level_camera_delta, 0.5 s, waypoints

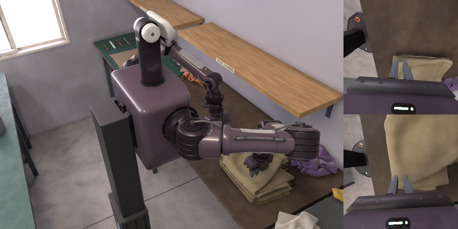R 283 1059 979, -9 98 17, 89 0 45, 14. L 163 1040 1206, 11 97 -20, 89 -1 45, 12. Base. Camera 1176, -4 59 80, 100 7 0

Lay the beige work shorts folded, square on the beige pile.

R492518476488500493503 L517527442514500508500 B500500500
